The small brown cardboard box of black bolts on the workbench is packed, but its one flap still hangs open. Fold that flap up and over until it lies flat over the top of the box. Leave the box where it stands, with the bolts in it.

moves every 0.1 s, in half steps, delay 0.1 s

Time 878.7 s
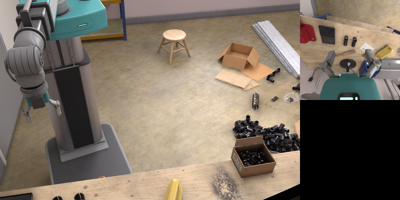C539 R421648409500600501593500537070e417600434

hold
R506500502
R516500505
R539500510498502498500
R561500516496502498500
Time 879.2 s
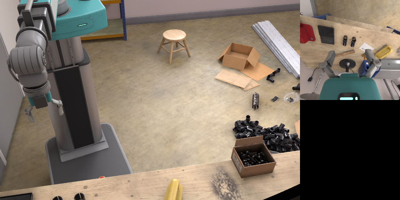C539 R425648410500600500593500536070e420600435

R580500523496502498500
R594500526496504498500
R600500526494504496500
R600500526494502496500
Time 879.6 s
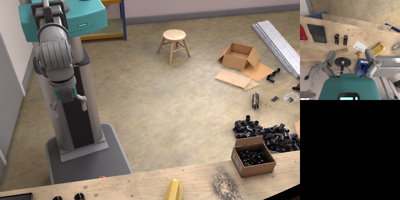C539 R442648415501600497594500534070e432600440

R600498528496504496500
R602498528496504496500
R602498528494504498500
R600498526494502498500
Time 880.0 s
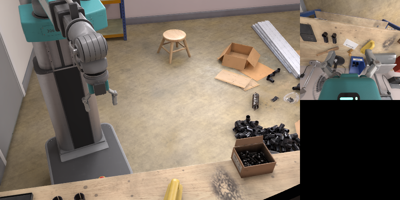C539 R464648421502600492595500532070e449600446

R600498526496502496500
R600498526496504496500
R600498528494504496500
R602498528494504496500
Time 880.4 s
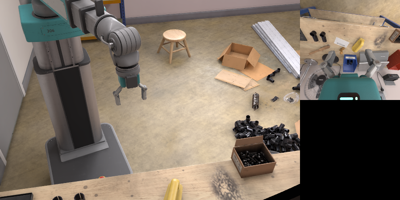C539 R489648427503599487596500529070e472600454

R600498526496502498500
R600498526496502498500
R600498526496504496500
R600498528494504496483
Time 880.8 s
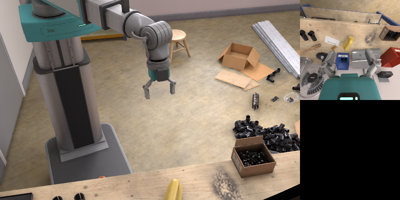C539 R508648432504599484596501527070e487600458

R600498528494502498500
R600498526496502498466
R600498526496504496500
R600498528494504496460
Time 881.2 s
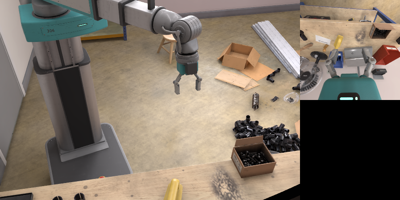C539 R531647438505598479597500524053e507600463

R600496528494502498500
R602496526496502498460
R600498526496504498500
R600498526494504498500
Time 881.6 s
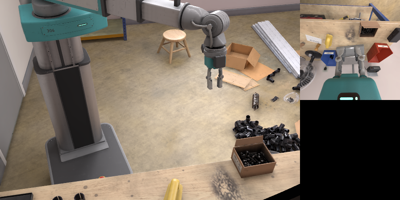C539 R553647443505597475598500522017e527600469

R600496528494502498500
R600496528494502498500
R594496526496504498500
R583496521496504498500
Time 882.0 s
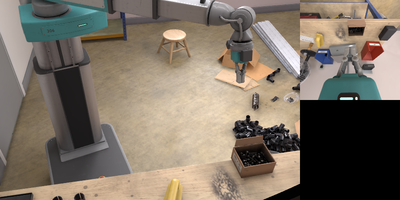C539 R575646449505595470598501519000e548600475

R561498516
R539500512498500498500
R518500505
R506498502
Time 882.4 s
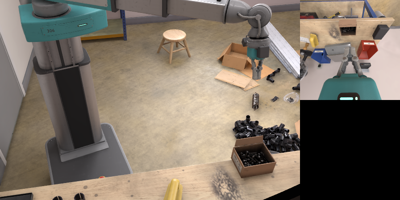C539 R587646452505595468598500518000e561600479

hold
hold
R500500500
R500502500
R500510500e500510500
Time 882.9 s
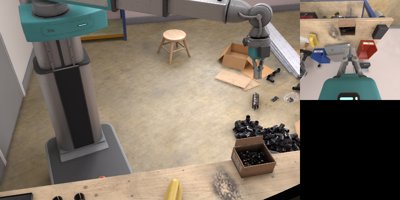C539 R587646453506595468598500518000e562600479

R500520500e500520500
R500530500e500530500
R500538500e500538500
R500544500e500542498
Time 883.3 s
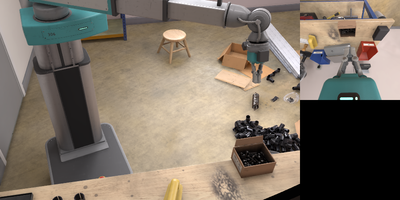C539 R587652453506595468598500518000e562606479

R500552500e500544496
R500556500e502544496
R500556500e500544496
R500554500e500544498
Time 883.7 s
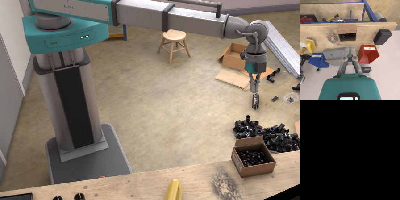C539 R587662452505595470598500518000e562616478

R498556500e500544498
R500556500e500544500
R500554500e500544500
R500554500e500544500
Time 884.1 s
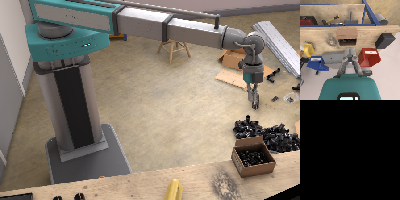C539 R587671452505595470598500518000e562623478

R500554500e500544500
R500554500e500544500
R500554500e500544500
R500556500e500544500
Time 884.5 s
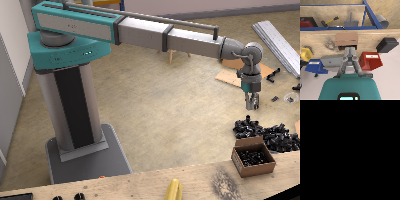C539 R587681452505595470598500518000e562633478

R500554500e500544500
R500554500e500544500
R500554500e500544500
R498554500e500544500
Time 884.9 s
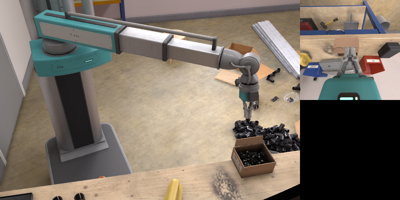C539 R587692452505595470598500518000e562646478

R498554500e500544500
R500554500e500544500
R500552500e500544500
R500546500e500544504
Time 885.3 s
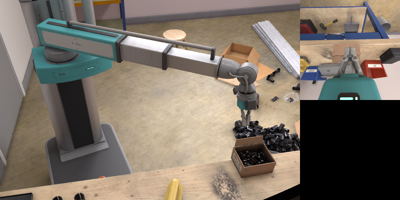C539 R587701452505595469598500518000e562653478

R500534500e500538504
R500522500e500522502
hold
hold
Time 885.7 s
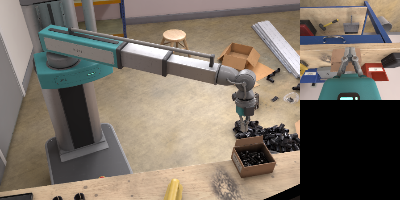C539 R587708452506595468598500518000e562661479

hold
hold
R502496494494500498500
R501492484486500497500
R498486472480502495500
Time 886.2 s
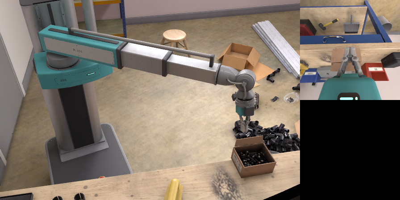C539 R588707451506594465598500518000e562661479

R496484460478502495500
R493484454480500497500
R493486452484500497500
R495490456488502497500
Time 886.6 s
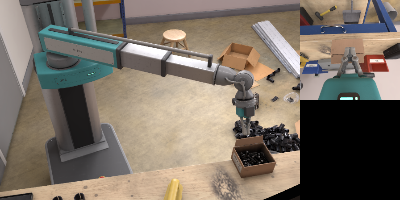C539 R587704444508588453598500517000e560661478

R500492460492502499500
R504492466492500499500
R504492472492500499500
R504496474496500500500
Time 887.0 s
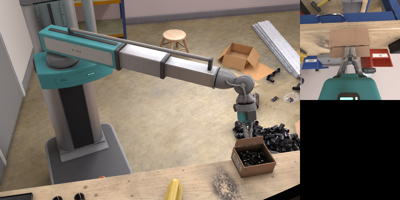C539 R586702434509583446599500517000e560661472

R504502474502500500500
R504508476508500501500
R503510484512500501500
R501510490512500501500
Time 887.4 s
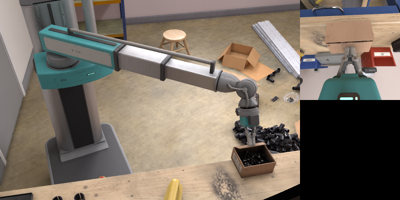C539 R587703429509585448599500517000e561661466

R500508494510500503500
R500506496508500501500
R502506498506500502500
R502506498506500502500
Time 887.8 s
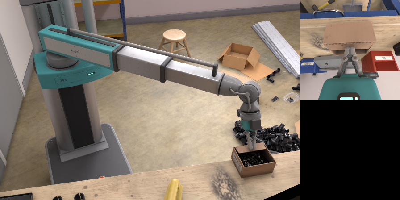C539 R587704428508589454599500517000e562661462

R502508498
R502506498504500500500
hold
R502506498502500502500
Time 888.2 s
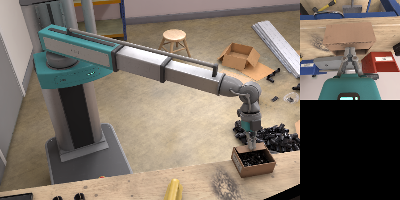C539 R587704428508589456599499517000e562661462

hold
hold
R502500498494500500500
R502492498486500499540
R500482504478500495540
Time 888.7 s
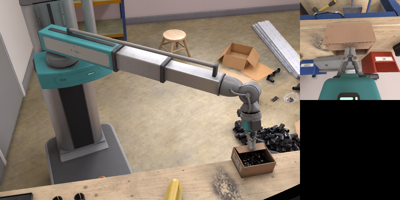C539 R587704428508588454599500517000e562661464

R499474512474500494540
R495470522472500496540
R496472526474500496540
R494474528478500495540
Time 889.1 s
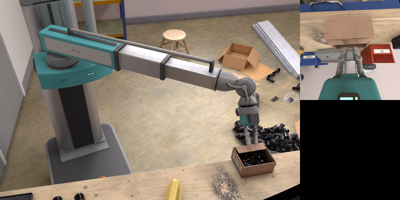C539 R587699431511577437599500517022e559661475

R494478530482500497540
R496484526486500497535
R497490518492500499500
R499494510496500500500
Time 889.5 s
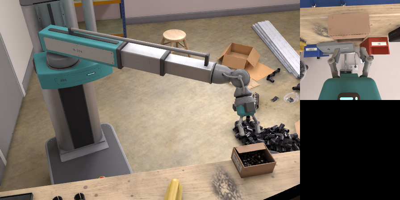C539 R586695437512569428599500517056e557661483

hold
hold
hold
hold
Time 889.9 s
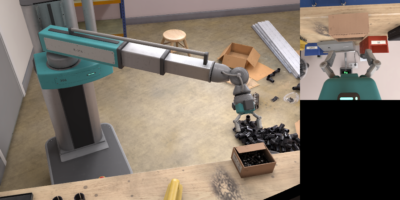C539 R586695438512568427599500517070e557661484

hold
hold
hold
hold
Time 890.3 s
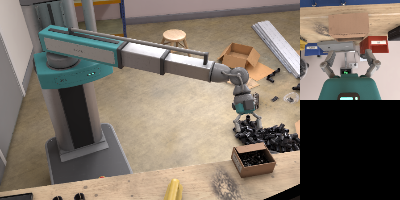C539 R586695437512568428599500517070e557661484

hold
hold
hold
hold
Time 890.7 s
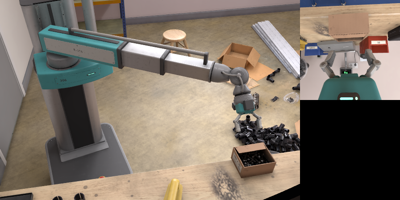C539 R586695437512568428599500517070e557661484

done
